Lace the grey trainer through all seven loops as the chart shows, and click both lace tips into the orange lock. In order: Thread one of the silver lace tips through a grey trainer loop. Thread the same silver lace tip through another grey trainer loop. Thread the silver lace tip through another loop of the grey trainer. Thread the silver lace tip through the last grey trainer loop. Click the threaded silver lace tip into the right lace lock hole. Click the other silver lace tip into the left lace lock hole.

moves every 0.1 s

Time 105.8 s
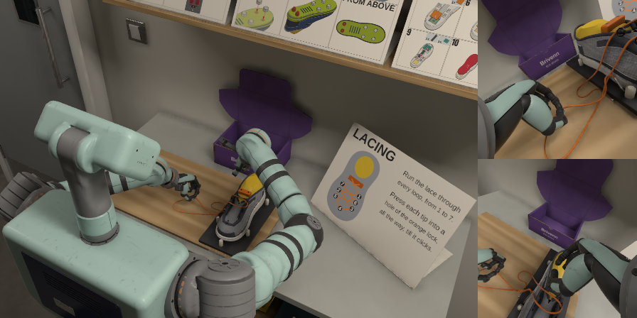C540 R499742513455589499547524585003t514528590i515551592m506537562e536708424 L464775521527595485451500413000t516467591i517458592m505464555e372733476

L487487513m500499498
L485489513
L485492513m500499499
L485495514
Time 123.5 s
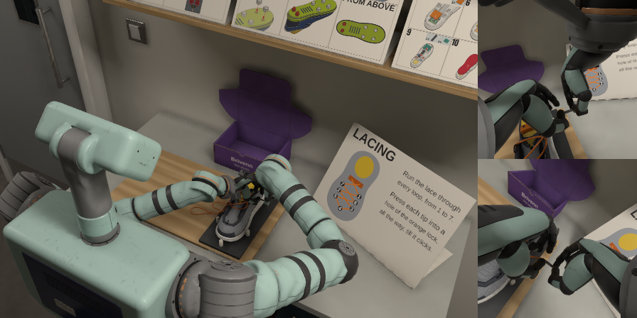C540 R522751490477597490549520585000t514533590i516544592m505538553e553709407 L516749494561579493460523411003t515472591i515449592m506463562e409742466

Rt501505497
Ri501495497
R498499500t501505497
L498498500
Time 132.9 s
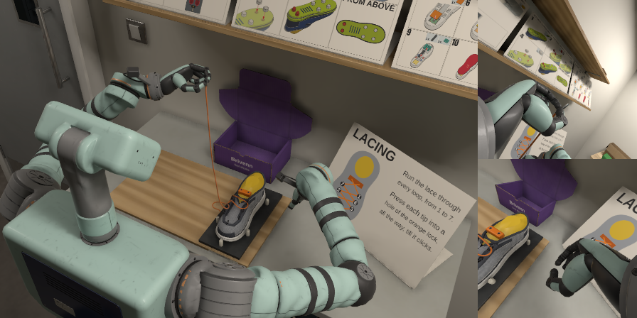C540 R539749487461592498546521587003t515528590i515551592m505536563e559710394 L483647483584501446447520417000t515468591i516457592m506462553e382703496

L480504505502499503500
L459509510503498505500
L451511512504497506500i501506496
L452512512504497506500t500492496i501507496e447496481
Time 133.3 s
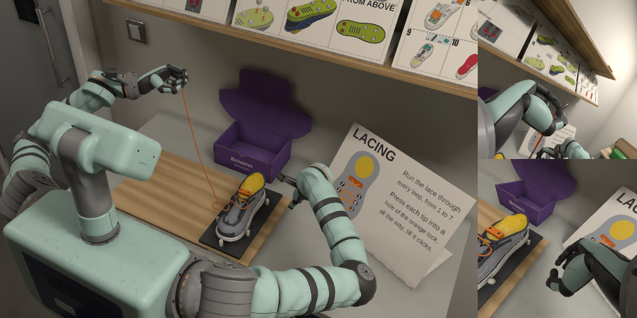C540 R539749487461592498546521587003t515528590i515551592m505536563e560710394 L469651488586508449449520416000t515468591i516457592m506462553e364701492

L454513512504497506500t501491495i502508495e452500476
L456514512504497506500t501490494i502509494e456502473
L458515512504498507500t501489494i502510493e464505473
L458516512504498507500t502488493i503511492e470510473
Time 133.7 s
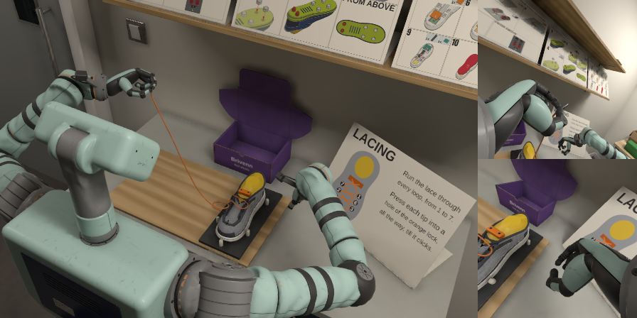C540 R538749487461592498546521587003t515528590i515551592m505536563e559710394 L449658493587519454451520415000t515468591i516457592m506462553e345702481

L457517512505497507500e476513473
L456518512505497508500e479515473
L457519512504497508500e484514475
L459521512505496509500e486514476
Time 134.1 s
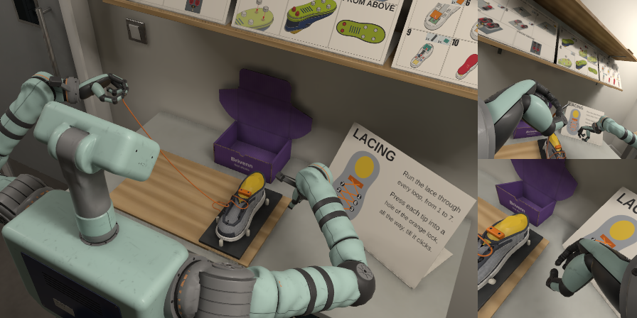C540 R538749487461592498546521587003t515528590i515551592m505536563e559710394 L428668500586533462454521414000t515468591i516457592m506462553e335708468

L461525512506496510500
L463529512506496512500
L470531511507496513500
L478531509507496513500
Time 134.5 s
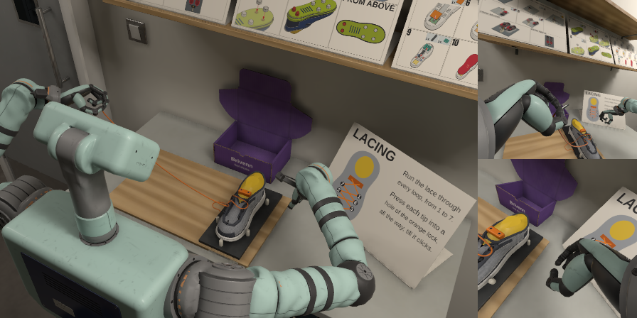C540 R538749487461592498546521587003t515528590i515551592m505536563e559710394 L414680505582549470455521413000t515468590i516457592m506462553e330713458

L484530508507497513500
L488528506507497513500
L491527505506497513500e498505492
L493527505506497513500e500505494
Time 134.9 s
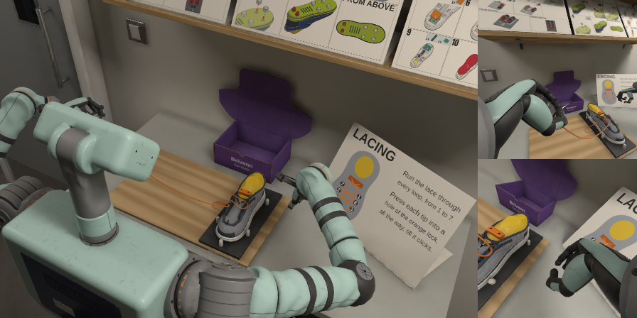C540 R538749487461592498546521587003t515528590i515551592m505536563e559710394 L408696510571568480456521413000t515468591i516457592m506462553e329716453

L494527504506497513500e499504494
L496527503507497513500e499504494
L498527503507497513500t501490494i502510493e501506495
L499528504506497513500t501491495i502509494
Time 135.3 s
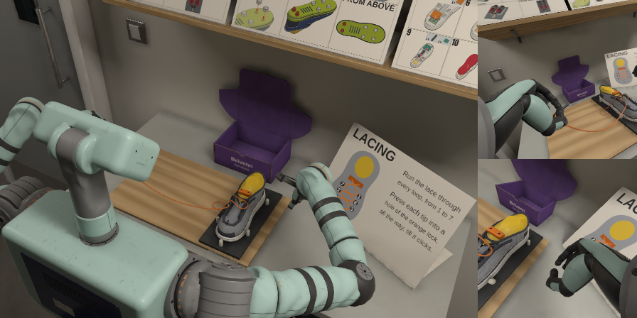C540 R538749487461592498546521587003t515528590i515551592m505536563e559710394 L405709512557582491455521413000t515468591i516457592m506462553e329718450

L501530503506497513500t501490494i502510493
L503531503507497513500t501489494i502511493
L506532503507497513500t501488493i502511492e508513499
R498498500 L508534502506497512500e511516499
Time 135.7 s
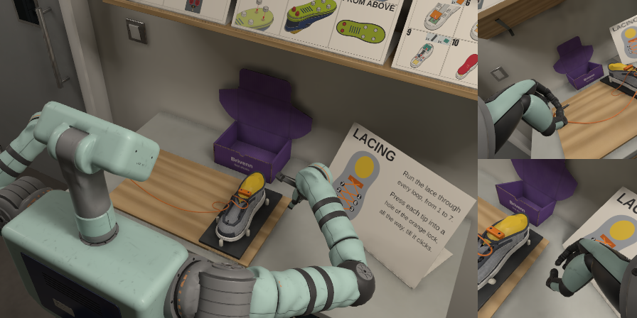C540 R538749487461592498546521586003t515528590i515551592m505536563e559710394 L407725515540592501455521413000t515468591i516457592m506462553e331723449

R489496504 L511534502505498510500e513518498
R478493508 L513533502505498509500e515519499
R468491513 L513528501504498506500e515519498
R460491516 L515524500502499503500e516518498
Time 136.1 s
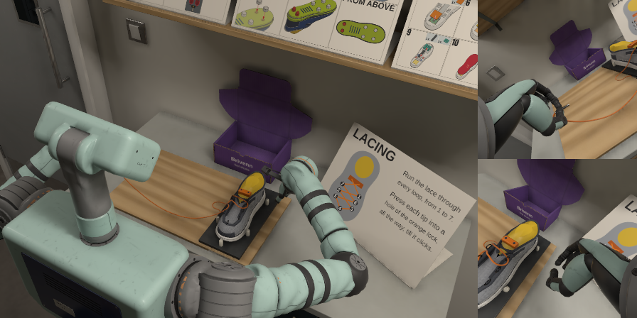C540 R527746492461592498546521586003t515528590i515551592m505536563e557710400 L412739516529595508455521413000t515468591i516457592m506462553e337731448

R457491517 L522522498501500501500e519518500
R458492517 L529521497500500499500t501490494e524520501
R461495515500499501500 L535519495500501497500t501489494e528522502
R466497513 L540516494500501496500e531521502
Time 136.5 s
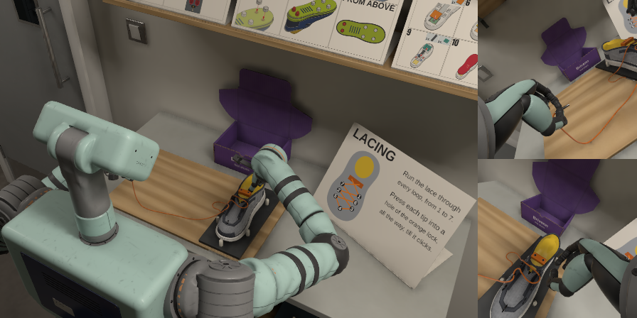C540 R511744499461592498545521587003t515528590i515551592m505536563e549709412 L424748515531595507455521413000t515468590i516457592m506462553e347740448

R471499511500500501500 L543513493499501496500
R475500509 L544511492499501496500
R477503508501501502500 L544510491499501495500
R477504508 L544509492499501495500
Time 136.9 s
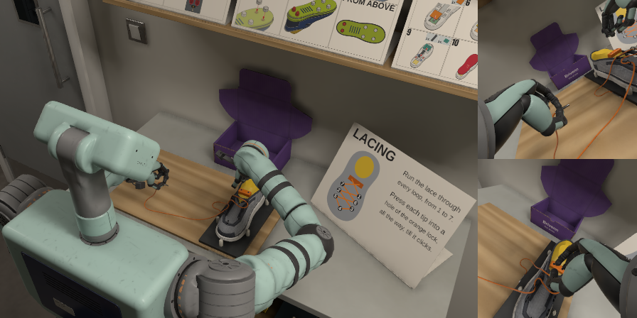C540 R498746504459591498545522586003t515528590i515551592m505536563e542710419 L446755512538593505455523414000t515468590i516457592m506462553e362747449

R477503508500500502500 L544508492499501495500
R477504508500500502500 L543507492498501495500
R477505507500501502500 L539505492498501495500
R479504507500501502500 L532504493499501496500
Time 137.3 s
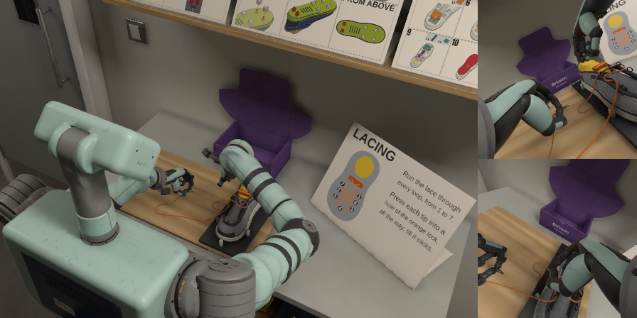C540 R487748508456590498545524586003t515528590i515551592m505536563e535711424 L464758510544590502455524414000t515468591i516457592m506462553e376752450

R487502504 L518501496
R496500500501500501500 Lt501490495i502510493
Lt501491495i502509493
Lt501495497i501506496
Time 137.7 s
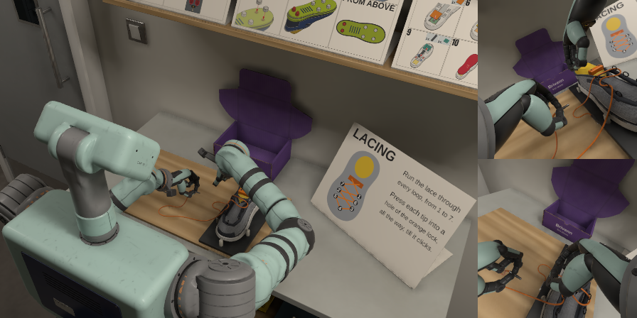C540 R485749509455589498545524586003t515528590i515551592m505536563e532712425 L467759509545589502455524414000t515468591i516456592m506462553e380752450

L500499498
hold
hold
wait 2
R500498498 L501498499
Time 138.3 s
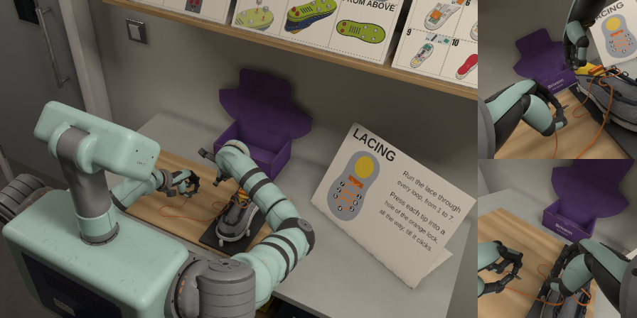C540 R485749509455589498545524586003t515528590i515551592m505536563e532712425 L467759509545589502456524414000t515468591i516457592m506462553e380752449

R501498498
hold
hold
hold
R492502497500500499500
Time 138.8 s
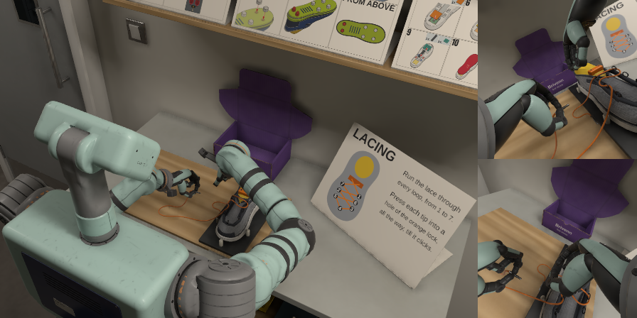C540 R485749509455589498545524586003t515528590i515551592m505536563e533712425 L467759509545589502456524414000t515468591i516457592m506462553e380752450

R483506495500501497500
R478509493500501496500
R476510493500501496500
R477510494500501497500
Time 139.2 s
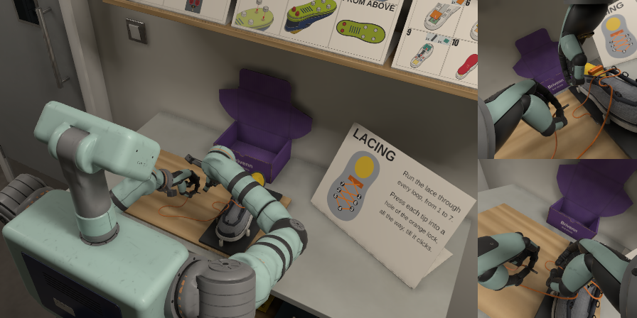C540 R477753507460592499547522585003t515528590i515551592m505536563e528714427 L467759509545589502456524414000t515468591i516457592m506462553e380752450

R481509495500501498500
R488508498
R493508500
R496506501
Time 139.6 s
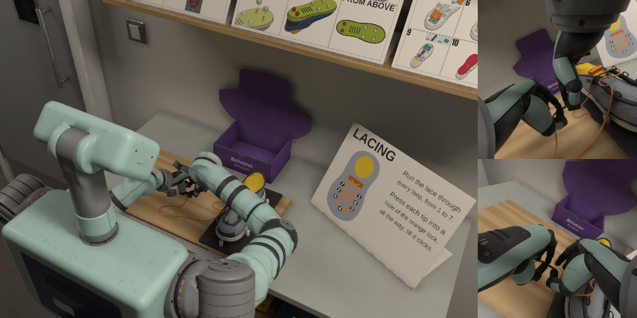C540 R471758506461592499548521585003t515528590i515551592m505536563e523716428 L467759509545589502456524414000t515468591i516457592m506462553e380752450

R498503501
R500501500
hold
hold
Rt500502500i501496499
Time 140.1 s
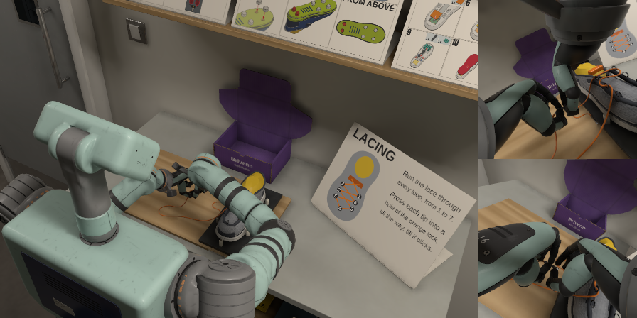C540 R470759507461592499548521585003t515528590i515551592m505536563e522716428 L467759509545589502456524414000t515468591i516457592m506462553e380752450

Rt500504500i501494499
Rt500504500
Rt500504500i501495500
Rt500503500
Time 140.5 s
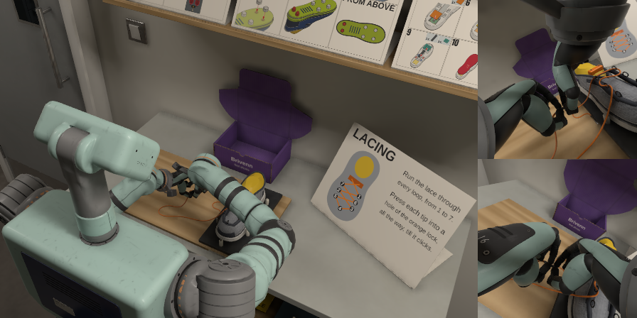C540 R470759507461592499548521585000t515532590i516546592m505536563e522716428 L467759509545589502456524414000t515468591i516457592m506462553e380752450

Rt500500499i500499499
Rt500502498i500497498m500500498
Rt501504497i501495496m500500497
hold
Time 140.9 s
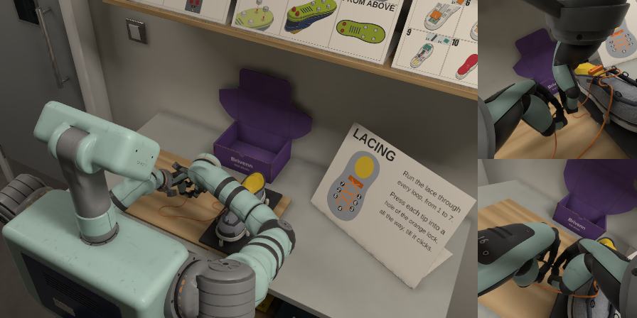C540 R470759507461592499548521585000t515532590i516544591m505536562e522716428 L467759509545589502456524414000t515468590i516457592m506462553e380752450

Rt501505498i501495497m500500497
Rt500505498m500500497 Lt500496498i501505497
Lt500499499i500502499
Rm500500497 Lt500501500i500499500
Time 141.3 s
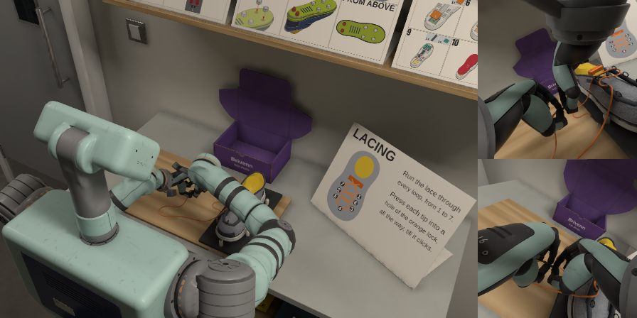C540 R470759507461592499548521585000t515533590i516544591m505536558e522716428 L467759509545589502456524414000t515469591i516457592m506462553e380752450

Lt500501500i500498500
Lt500502500i500497500
Rm500500498 Lt500503500i499497500
Lt500505500i499496500
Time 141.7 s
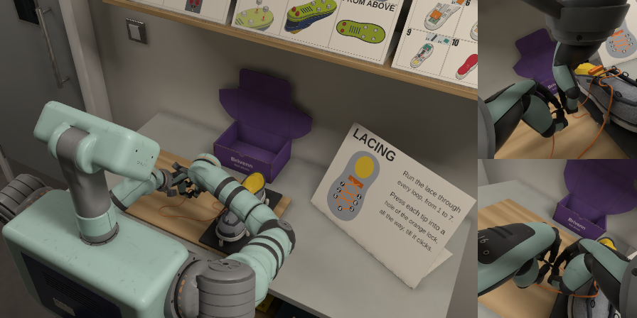C540 R470759507461592499548521585000t515533590i516544591m506536555e522716428 L467759509545589502456524414000t515470591i516455592m506462553e380752450

Lt500503500i499494500m500501502
Ri501494497m500501499 Lt500501500i500496500m500501506
Lt500499500m500502506
L500498499m500501506
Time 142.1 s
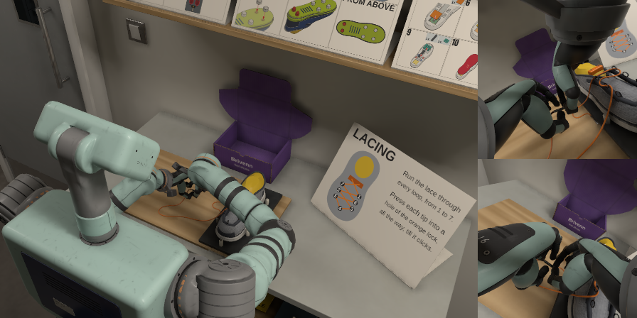C540 R470759507461592499548521585000t515533590i517544591m506537553e522716428 L467759509545589502456524414004t515473590i515449592m506464558e380752450

L495495502t500499500m500500504
L490491504
L488490505m500499502
Rt501506497m500500499 L489490505
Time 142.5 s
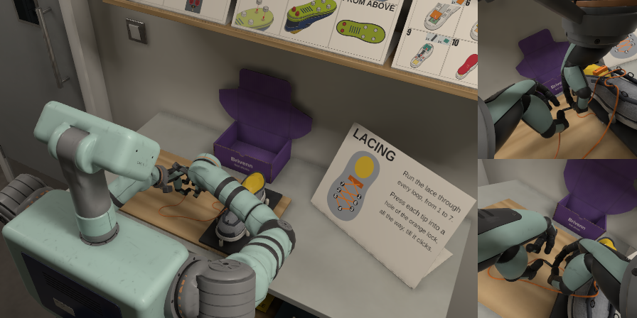C540 R470759507461592499548521585000t515532590i518544592m505537553e522716428 L464756511545589502456524414003t515472590i515449592m506464562e378751451

L494493503
hold
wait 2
L500498498
hold
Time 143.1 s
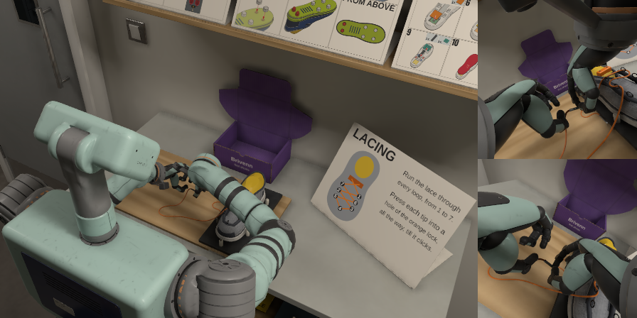C540 R470759507461592499548521585000t515533590i518544592m506537552e522716428 L462755512545589502456524414003t515472590i515449592m506463562e376751452

hold
L503501497502500504500
L506503495505501509500
L509503493506501511500
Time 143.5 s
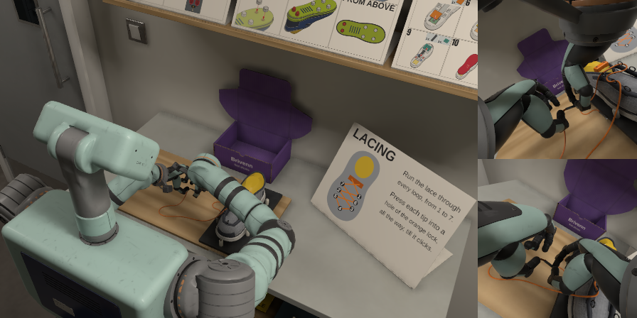C540 R470759507461592499548521585000t515533590i518544592m506537552e522716428 L463756511537593506453524415003t515472590i515449592m506463562e378751453

L509503493506500512500
L507502494506500510500
L505501495504501507500
L502500497502501504500
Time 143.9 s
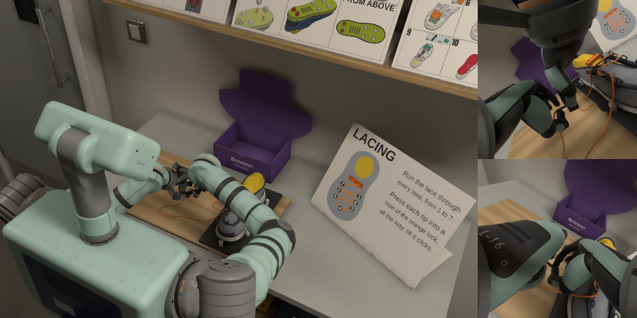C540 R470759507461592499548521585000t515533590i518544592m506537552e522716428 L466758509525596512449523417003t515472590i515449592m506463562e383751453

Rt502506497 L501499498
hold
hold
Lt500498500i500503500
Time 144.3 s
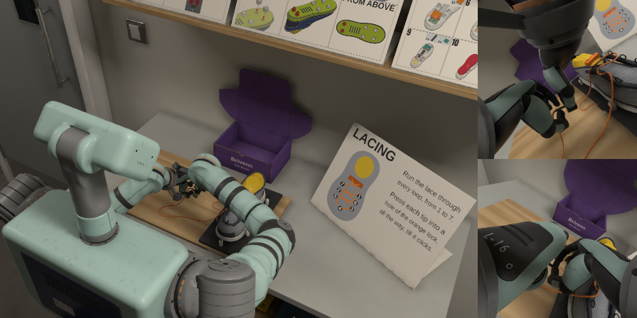C540 R470759507461592499548521585000t515533590i518544592m506537552e522716428 L466758509524596512449523417003t515472590i515449592m506463562e383751453

Lt500495500i500506500
hold
Lt500496500i501506499
Lt500497500i500502499
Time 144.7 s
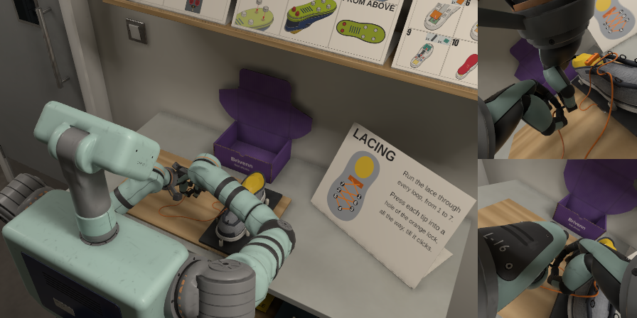C540 R470759507461592499548521585000t515533590i518544592m506537552e522716428 L466758509524596512449523417000t515468591i516455592m506463562e383751453

Lt500500499i500502498
Lt501496496i501506496m500500498
Lt501492494i502510494m500500497
Rt502505497i500496497 Lt501490494i502510494
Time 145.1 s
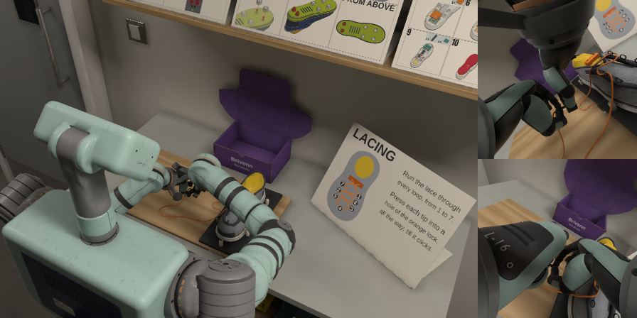C540 R470759507461592499548521585000t515532590i518544592m506537552e522717428 L466758509524596512449523417000t515468590i516456591m506463560e383751453

Rt501502499i500499499 Lt501492496i502509495m500500497
Rt500499500i500501500 Lt501495498i501506497
Ri500502500 Lt501496499i501505498m500500497
Rt500498500i500502500 Lt501496498
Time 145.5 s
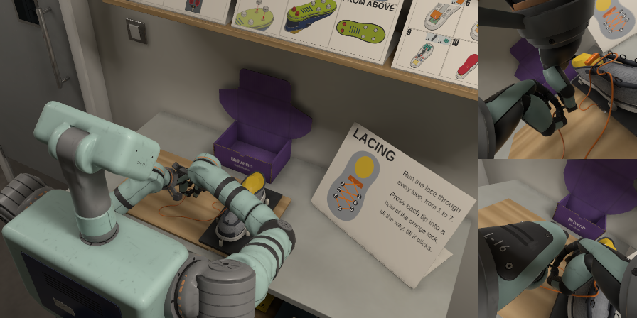C540 R470759507461592499548521585000t515531590i518545591m506537552e522716428 L466758509524596512449523417000t515468590i516456592m506463557e383751453

Rt500497500i500503500 Lm500500497
Rt500495500i500504500
Rt500496500
Rt500498500i500504500m500499502 Lm500500498
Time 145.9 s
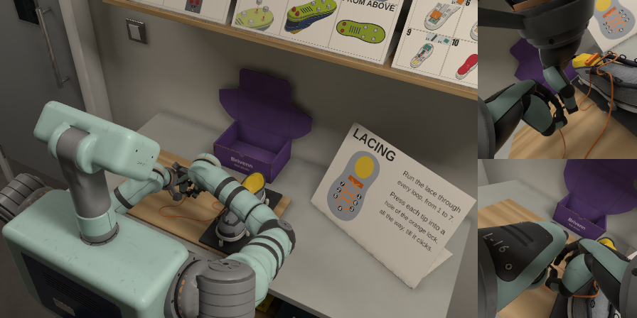C540 R470759507461592499548521585003t515527590i518548591m506537552e522716428 L466758509524596512449523417000t515468590i516456592m506463555e383751453

Rt500501500i499502500m500500505
Rt499501500m500500506
Ri498501500m500500505
Rm500500505
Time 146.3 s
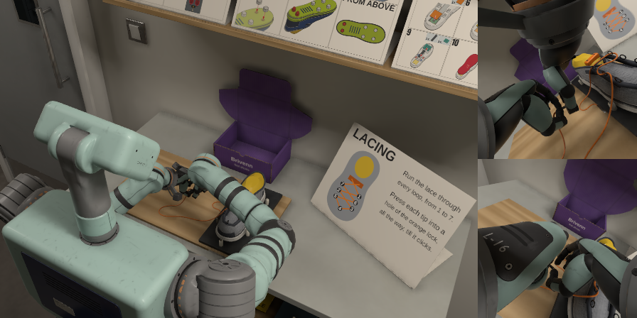C540 R470759507461592499548521585003t515528590i516551591m506537559e522716428 L466758509524596512449523417000t515468590i516456592m506463553e383751453

hold
Ri499500500m500500503
R500498498
R501495497
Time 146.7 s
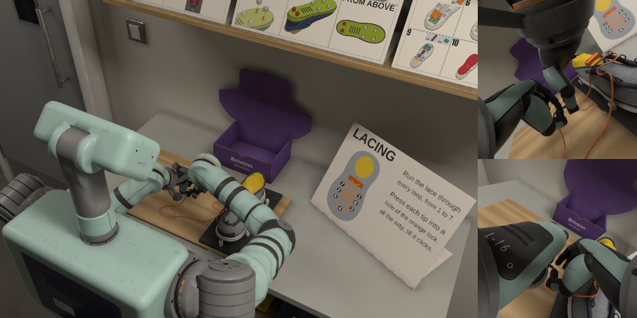C540 R470759507461592499548521585004t515528590i515551591m506537562e522716428 L466758509524596512449523417000t515468590i516456592m506463553e383751453

R503492496
R505490496
R506489497 L500499499500500499500
R509490499 L500499499498499496500
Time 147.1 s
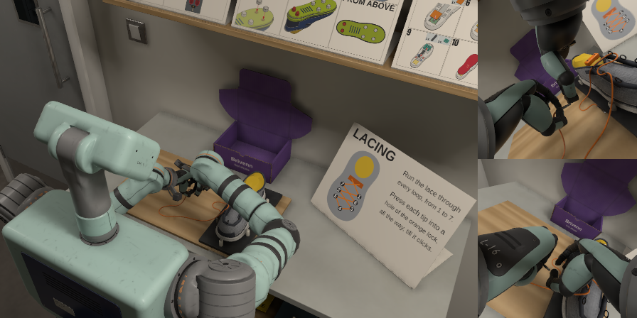C540 R472755506461592499548521585004t515528590i515551591m506537562e524715428 L466758509526596512449524417000t515468590i516456592m506463553e383751453

R512491500500500501500 L501500499496499492500
R513491501500499502500 L501500499495500491500
R514491502500499502500 L500499499495500491500
R516491502500499503500 L500500499495500490500
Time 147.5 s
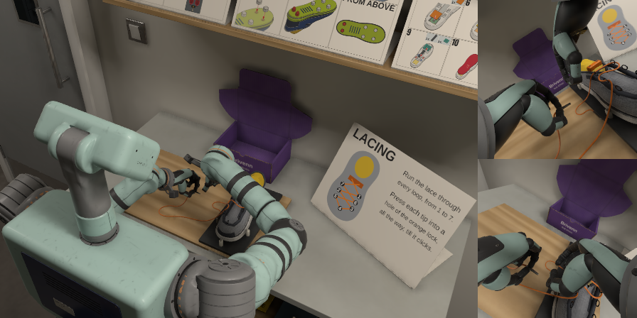C540 R478752507459591499547523585004t515528590i515551591m506537562e528714426 L467759509539592504453524415000t515468590i516456592m506463553e381752452

R517490502500499503500 L501500499496500491500
R517490503501499503500 L501499499498499494500
R515492503
R510495501500500501500
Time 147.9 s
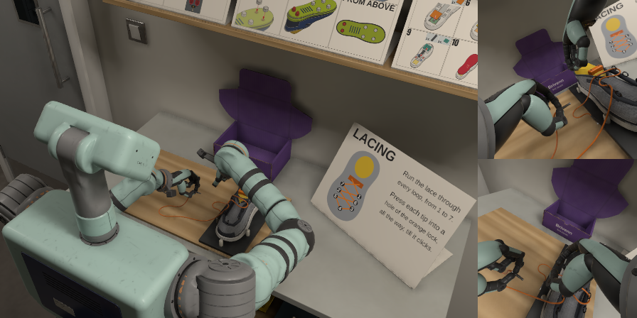C540 R485749509456590499545524586004t515528590i515551591m506537562e532712425 L467759509545589502455525414000t515468590i516456592m506463553e379752450

hold
hold
hold
hold
R508502489t500502500i500497500 L512498492499498504500
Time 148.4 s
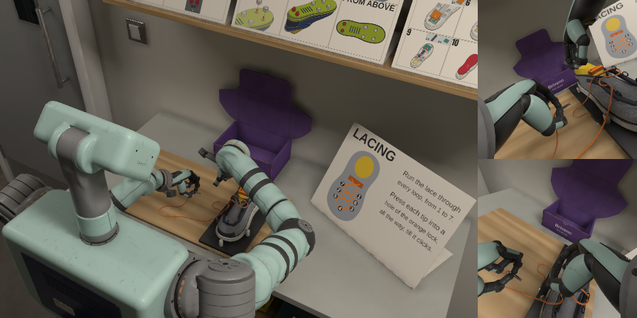C540 R486749508455589498545524586003t515528590i515551591m506537562e533712425 L468759509544590502456524414000t515468590i516456592m506463553e379752450

R516506478501501499500t500502499i500498499m500500499 L525498485499496508500
R523508471502501498500t500502500i500498500m499500500e525508474 L534498481500495511500m500499499e538500504
R526509467502501498500t500500499e527508470 L537498479500494512500i500504498e537494512
R526510466502501499500t500502499i500497499m500500499e525509467 L534498480500494510500t501495497i500504497e532491515
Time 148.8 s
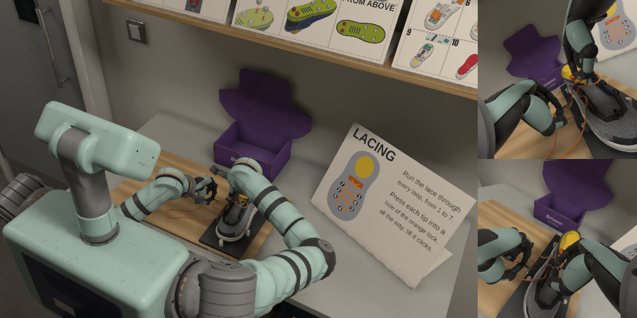C540 R495752498458591502547520586001t515530590i515549591m505537562e543716414 L480759502531595504459517410000t515468590i516456592m506462552e395752452

R523511468502501499500t500500501i500499500m500500501 L529500482500496507500t501493496i501505497e526490516
R518511474501501498500t500501500i500498499m501500500 L522503486t501492495i501506496e517491514
R513511481t500501501i500499501m500500501 L517504489t501491495i501507496e509492513
R506512489t500501500i500499500 L512505491500500500500t502490494i502508495e505493513
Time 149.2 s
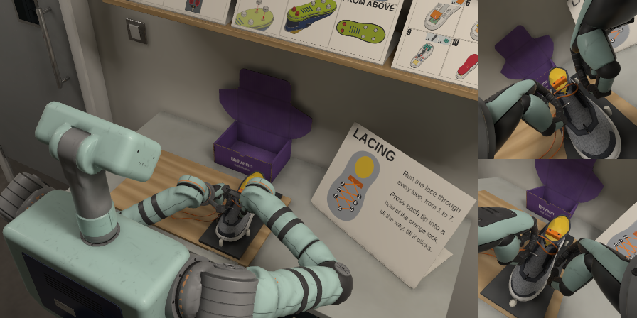C540 R504759486459591504549518586000t515531590i515547591m505536562e550719401 L492761495525597505462515409000t515468590i516456591m506462552e403748458

R502512496500500500500t500503499i500497499m500500499 L509506492t502489493i502509494e502493512
R499512499t500501500i500499500m500501500 L505505491e500495508
R497512501t500502499i500498499m500500499 L503504490t502490494i502508495e499497504
R496509501t500500501i500501501m500500501 L501503491t501493496i501505498e499499504
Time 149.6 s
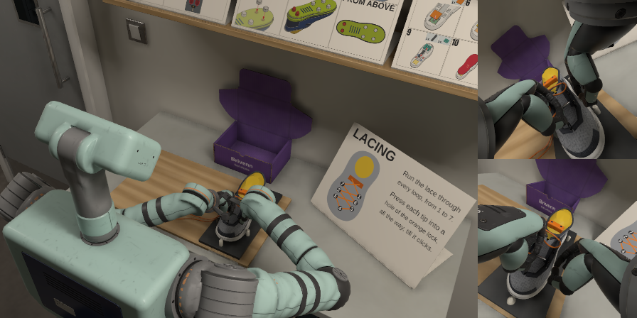C540 R504765486459591504548518586000t515532590i516546591m505537562e549722399 L495764492525597505462515409000t515468590i516456591m506462552e403746461

R497505501t500496501i499504501 L499501494t501495497i501503499e498498504
R498502500t500494501i499507501 L499500496e499499503
hold
hold
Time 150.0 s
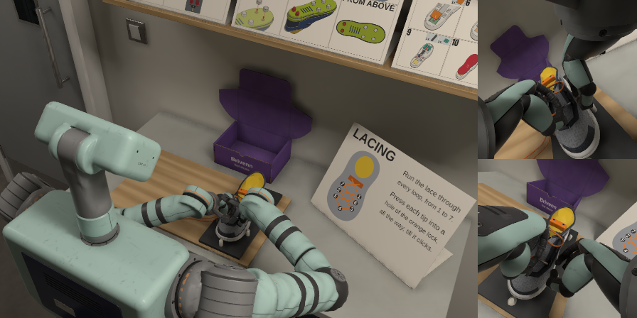C540 R503766486459591504549518586004t515528591i515552592m505537563e548723400 L495765490525597505462515409000t516468590i517456592m506462552e403746462

hold
hold
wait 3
R499499500
hold
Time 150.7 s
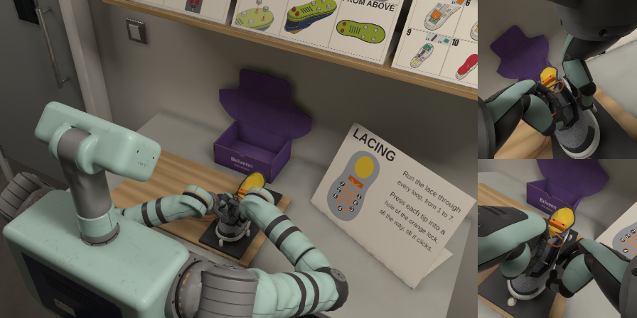C540 R503766486459591504549518586005t515527591i515553592m505537563e548723400 L495765490525597505461514409000t516468590i517456592m506462552e403746462

hold
L499498500501498502500e504498502
L499498500502497505500e508496503
L500498499502498504500
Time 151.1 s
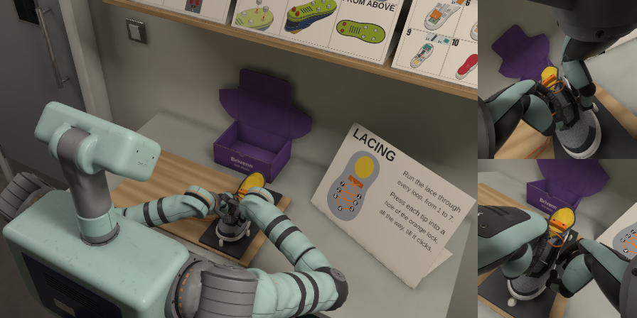C540 R503766486459591504549518586005t515527591i515553592m505537563e548723400 L494765491521598507463514408000t516468590i517456592m506462552e404745463

hold
hold
hold
hold
hold
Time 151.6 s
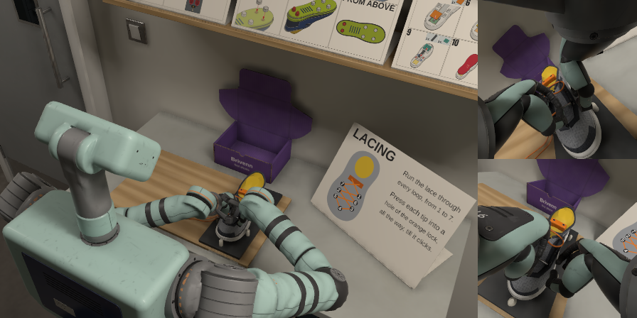C540 R503766486459591504549518586005t515527591i515553592m505537563e548723400 L495765491520598508464515408000t516468590i517456592m506462552e405745462

R498498500 L499499500500498499500
L499499500500496499500
R498499500 L499499500500497500500
R497499499 L500499499
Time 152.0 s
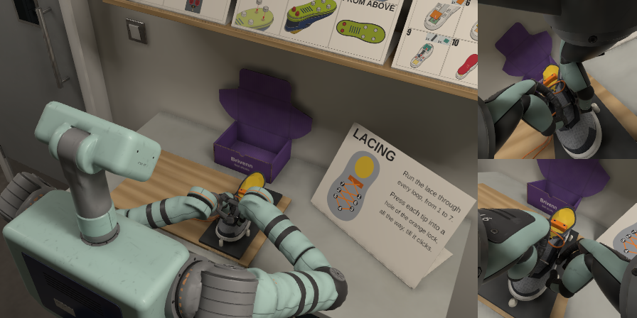C540 R503766487459591504549518586005t515527591i515553592m505537563e548723400 L494765491520598508467515407000t516468590i517456592m506462552e406746461

R497498499 L502499498
R498498500 L503499498
R498498500 L504499497
L504499497
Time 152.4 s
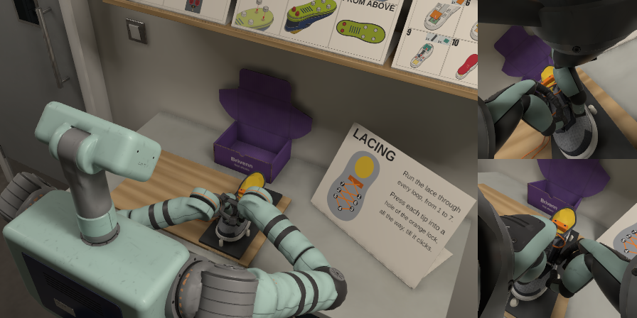C540 R502766487459591504549518586005t515527591i515553592m505537563e548724400 L496765490520598508467515407000t516468590i517456592m506462552e407745461

L502498498
R498499500 L500498499
hold
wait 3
L498499500
